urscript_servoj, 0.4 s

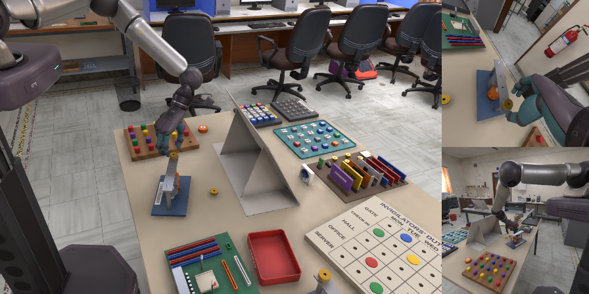R joints -58 91 -53 78 45 71 127, 457 114 148, 0 -1 -100, -60 -80 1, 41, tips 15 19 125, 23 75 125, 6 75 125, -10 40 66, -22 40 59. Torso joints 956. Camera 604 -729 749, 1 82 -57, 100 1 4
servoj([-1.0191, 1.5905, -0.9189, 1.3634, 0.7904, 1.2446, 2.2223])
rq_move(145)
set_thumb([0.015, 0.019, 0.125])
set_index([0.023, 0.075, 0.125])
set_middle([0.006, 0.075, 0.125])
set_ring([-0.010, 0.040, 0.066])
set_little([-0.022, 0.040, 0.059])
set_torso([0.956])

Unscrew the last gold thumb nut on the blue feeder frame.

servoj([-1.0000, 1.5942, -0.9131, 1.3476, 0.8001, 1.2586, 2.2424])
set_index([0.024, 0.075, 0.125])
set_little([-0.021, 0.040, 0.059])
